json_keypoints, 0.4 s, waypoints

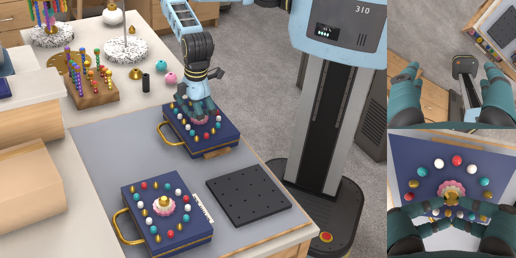R 423 -302 75, 0 0 -100, 49 87 0, 20, tips 19 -18 109, 19 18 109, -19 8 104, -19 -8 104. L 474 234 343, 0 0 -100, 0 -100 0, 112, tips 19 66 131, 19 -66 131, -19 -66 131, -19 66 131. Base. Camera 1408 128 920, -71 -31 -64, -42 90 3
{"right": {"points": [423.3, -302.1, 195.0, 413.4, -319.5, 75.0, 432.9, -285.1, 75.0], "thumb": [18.6, -18.1, 108.8], "index": [18.6, 17.7, 109.0], "middle": [-18.6, 8.2, 104.2], "ring": [-18.6, -8.4, 104.2]}, "left": {"points": [473.9, 233.7, 463.0, 473.7, 167.9, 343.0, 473.6, 299.6, 343.0], "thumb": [18.5, 66.1, 131.0], "index": [18.6, -66.1, 131.0], "middle": [-18.6, -66.1, 131.0], "ring": [-18.6, 66.1, 131.0]}, "base": [0.0, 0.0, 0.000]}

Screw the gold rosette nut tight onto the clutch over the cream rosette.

{"right": {"points": [424.0, -286.3, 195.2, 431.0, -305.5, 75.2, 416.9, -267.4, 75.1], "thumb": [18.6, -18.9, 108.8], "index": [18.6, 18.5, 108.6], "middle": [-18.6, 17.1, 108.1], "ring": [-18.6, -17.1, 108.1]}, "left": {"points": [474.1, 233.9, 463.0, 473.8, 167.9, 343.1, 473.8, 299.6, 342.9]}, "base": [0.1, -0.1, 0.000]}
